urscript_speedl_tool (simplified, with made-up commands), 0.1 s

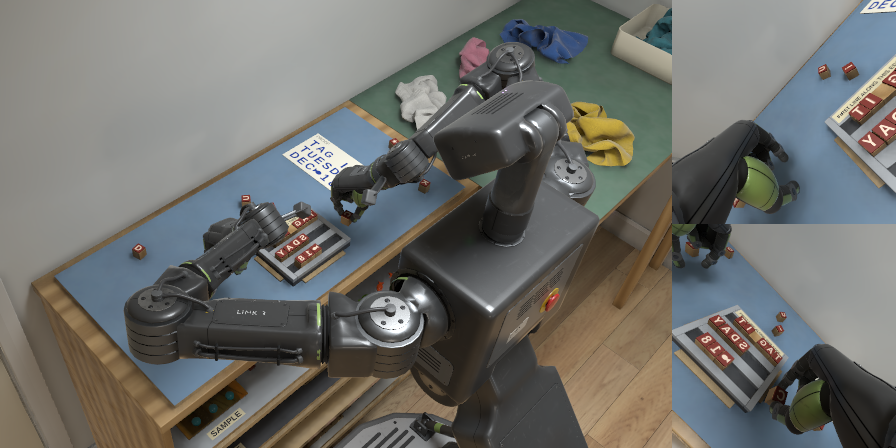R 89 1115 1080, -1 100 1, -84 -1 54, 7, tips 15 30 124, 16 60 125, 7 45 63, -10 43 56, -22 42 51. L -139 1124 943, -9 99 -6, 63 1 -78, 15, tips 15 -26 124, 15 -69 126, 7 -43 73, -10 -40 65, -22 -40 57. Base. Camera 1203, 4 73 68, 100 -6 0

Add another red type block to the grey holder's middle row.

right: speedl(in_tool([0.155, 0.019, -0.005, 0.01, -0.01, 0.50]), a=5)
right: rq_move(255)
right: set_thumb([0.000, 0.000, 0.000])
right: set_index([0.000, 0.000, 0.000])
right: set_middle([0.000, 0.000, 0.000])
right: set_ring([0.000, 0.000, 0.000])
right: set_little([0.000, 0.000, 0.000])
left: speedl(in_tool([-0.309, 0.066, 0.054, 0.00, -0.30, 0.32]), a=5)
left: rq_move(212)
left: set_thumb([0.000, 0.000, 0.000])
left: set_index([0.000, 0.000, 0.000])
left: set_middle([0.000, 0.000, 0.000])
left: set_ring([0.000, 0.000, 0.000])
left: set_little([0.000, 0.000, 0.000])
set_base([0.000, 0.000, 0.00])
